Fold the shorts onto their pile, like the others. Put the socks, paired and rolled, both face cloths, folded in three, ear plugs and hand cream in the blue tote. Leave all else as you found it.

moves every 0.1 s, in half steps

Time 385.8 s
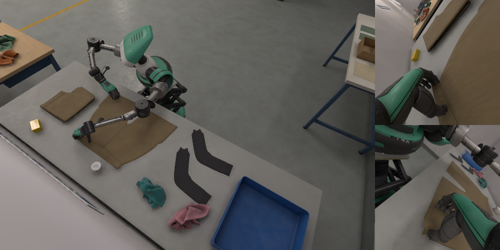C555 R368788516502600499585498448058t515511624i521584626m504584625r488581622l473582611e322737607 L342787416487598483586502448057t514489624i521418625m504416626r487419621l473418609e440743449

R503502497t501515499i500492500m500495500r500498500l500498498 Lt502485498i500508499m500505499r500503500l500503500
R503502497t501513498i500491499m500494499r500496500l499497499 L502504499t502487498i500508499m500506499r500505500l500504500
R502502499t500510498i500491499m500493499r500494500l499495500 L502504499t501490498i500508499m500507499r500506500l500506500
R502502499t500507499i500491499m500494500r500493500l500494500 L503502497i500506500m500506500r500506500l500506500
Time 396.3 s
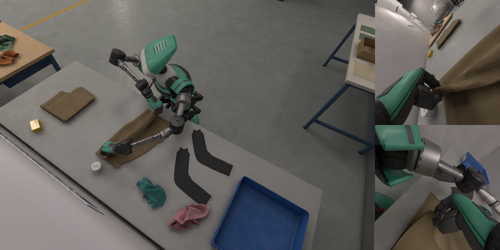C555 R461760457491599506585510448003t516540623i521559625m504558625r488554622l473556609e392709530 L392776386465593493582527450004t516460622i521441624m504441624r487445622l472443609e496746420

R529528481502500506500e524520464 L507506496507500512500
R529532481502500506500 L507510496506500510500
R527534482501500504500 L507508496505500512500
R526536484503500503500 L507510496506498510500
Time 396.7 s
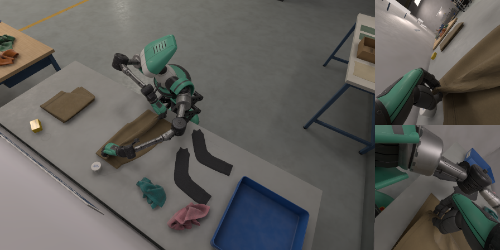C555 R467767453487599507585515449003t516540623i521559625m504558625r488554622l473556609e397713523 L393777385457590497579537451004t516460622i521441624m504441624r487445622l472443609e499750419

R524534485503500503500 L507508496506498510500
R522534486502500506500 L506508498505500512500
R520532486e518526475 L506508498505500512500
R518528487501500504500e513528478 L506506498505500509500
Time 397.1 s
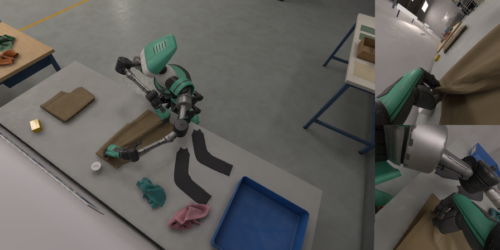C555 R472774449484598510584519449003t516540623i521559625m504558625r488554622l473556609e403717517 L394779384449586500576545454004t516460622i521441624m504441624r487445622l472443609e502753419

R514524491 L505506496505500506500
R510518494501500502500 L503504497502500506500
R509514498501500502500 L503502500502500506500
R504508499e500512494 L501502502
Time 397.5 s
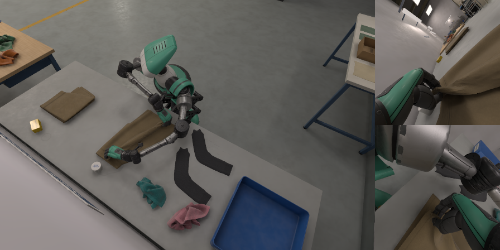C555 R474779448482598511584521449003t516540623i521559625m504558625r488554622l473556609e405720515 L394780384445584503574550455004t516460622i521441624m504441624r487445622l472443609e503755419

hold
hold
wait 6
Rt500507498i499494498
Rt500506498m500498499 L501498502
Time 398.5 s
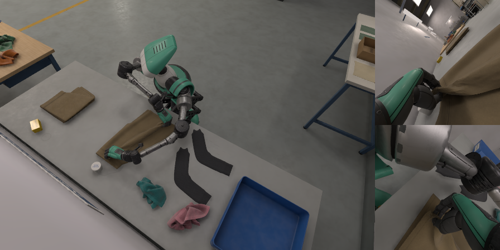C555 R475779448482598511584521449004t516540623i521559625m504558625r488554622l473556609e405721514 L394781384445584503574550455004t516460622i521441624m504441624r487445622l472443609e503756419

R503498500t500503499i500496499m500499499r500501500l500502500 L501496502499500498500t500497499i500504499m500501500r500499500l500498500
Rt500497501i500499500m500501500r500505500l500505500 L500496500497500497500t499505501i500499500m500498500r500494500l500494501
R503498500499500498500t500490501i500504500m500505500r500508500l500509500 L500498500497500497500t499510503i500495501m500496501r500492500l500492500
Rt500493501i500502500m500503500l500506500 L500498500499500496500t499510502m500496501r500493500l500493500
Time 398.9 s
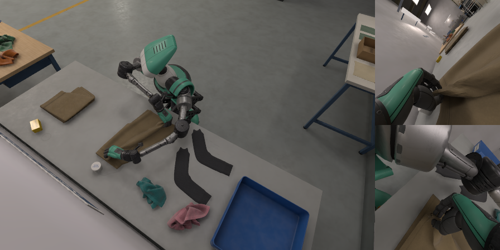C555 R475779448483598510584520449012t515534624i521561625m504561625r488560621l472563609e405721514 L394780384447585502575548454013t515467624i521438625m504438625r487438622l472436609e503755419

Rt500489500i500507500m500507500r500509500l500507500 L500498500498500494500t500510502i500493501m500494501r500493500l500493500
R500498500499500498500t500497500i500502500m500502500r500503500l500503500 L498496501496500495500t500503500i500498500m500498500r500498500l500498500
Rt500493500i500507500m500507500r500507500l500507500 L501496502496500495500t500505500i500495500m500495500r500494500l500494500
R500498500499500498500t500498500i500503500m500502500r500503500l500503500 L501496502496500495500t500501500i500499500m500499500r500499500l500499500
